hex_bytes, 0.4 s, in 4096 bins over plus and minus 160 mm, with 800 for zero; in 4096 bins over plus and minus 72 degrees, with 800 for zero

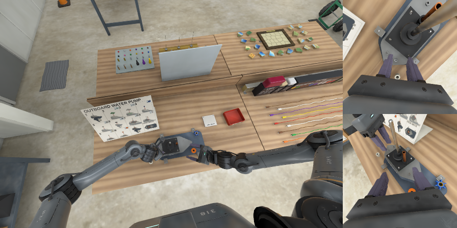R 120 795 62, -72 65 25, 33 0 94, 67. L -77 856 74, 19 97 16, 65 0 -76, 39. Base. Head -12 69. Camera 966, 0 93 36, 100 0 0

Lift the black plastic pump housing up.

8008008008008008004999DE8AB82F803A9E8042EE800800800800800
